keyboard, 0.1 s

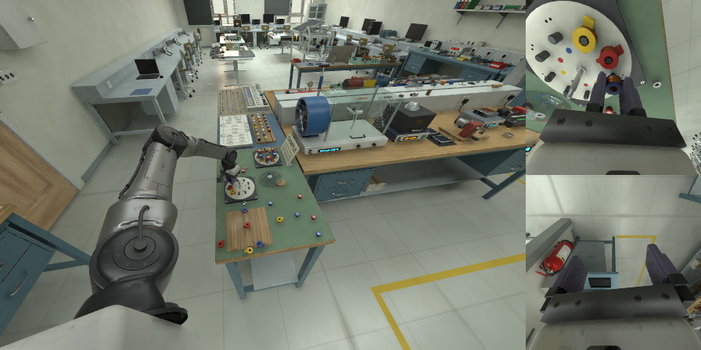R 373 272 -489, 0 100 0, -36 0 93, 94. L -173 698 673, 0 100 0, -87 0 49, 24. Base. Head 69 45. Camera 751, 0 70 71, 100 0 0

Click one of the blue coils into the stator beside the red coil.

L> f5 x24
